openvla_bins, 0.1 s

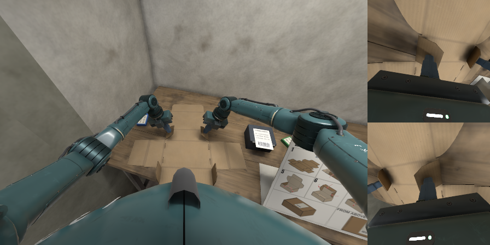R 118 44 742, -35 59 73, 94 25 25, 0. L -80 40 746, 35 62 71, 94 -20 -29, 0. Base. Head 0 48. Camera 631, 0 -67 -74

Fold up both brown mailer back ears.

123 133 134 128 134 124 0 133 134 133 128 124 132 0 128 128 128 128 128
